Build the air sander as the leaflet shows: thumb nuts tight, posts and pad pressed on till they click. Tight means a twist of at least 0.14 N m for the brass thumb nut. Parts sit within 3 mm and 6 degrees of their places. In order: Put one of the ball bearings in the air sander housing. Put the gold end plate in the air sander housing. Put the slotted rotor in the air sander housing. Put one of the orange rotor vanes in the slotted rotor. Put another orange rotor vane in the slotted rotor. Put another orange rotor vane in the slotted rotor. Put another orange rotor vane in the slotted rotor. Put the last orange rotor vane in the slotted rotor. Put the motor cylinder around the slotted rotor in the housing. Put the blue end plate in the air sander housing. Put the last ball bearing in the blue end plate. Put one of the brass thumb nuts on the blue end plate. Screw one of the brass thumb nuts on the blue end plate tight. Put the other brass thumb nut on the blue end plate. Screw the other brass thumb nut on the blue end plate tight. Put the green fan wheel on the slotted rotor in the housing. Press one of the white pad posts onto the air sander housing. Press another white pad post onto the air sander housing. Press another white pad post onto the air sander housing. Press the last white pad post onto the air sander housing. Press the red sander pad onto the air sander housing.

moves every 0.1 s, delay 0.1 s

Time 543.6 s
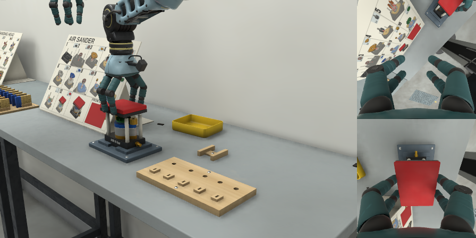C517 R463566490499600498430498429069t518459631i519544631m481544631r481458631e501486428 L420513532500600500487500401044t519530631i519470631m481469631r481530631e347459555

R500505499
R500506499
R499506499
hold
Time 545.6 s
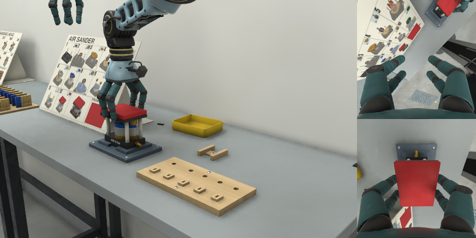C517 R463569490499600499430498429069t518459631i519544631m481544631r481458631e500488429 L420513532500600500487500401044t519530631i519470631m481469631r481530631e347459555

hold
hold
hold
Rt500515498i500476497m500476497r500523497
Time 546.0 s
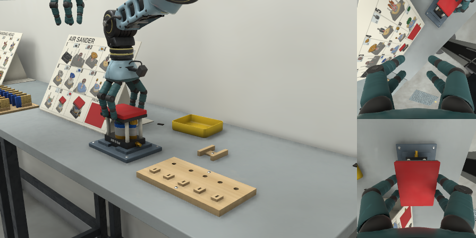C517 R463569490499600499430498429069t518459631i519544631m481544631r481458631e500488428 L420513532500600500487500401044t519530631i519470631m481469631r481530631e347459555

Rt500501500i500501500m500501500r500501500
Rt500498500i500502500m500502500r500498500
Rt500496500i500504500m500504500r500496500
Rt500493500i500505500m500506500r500494500
Rt500493500i500506500m500506500r500494500
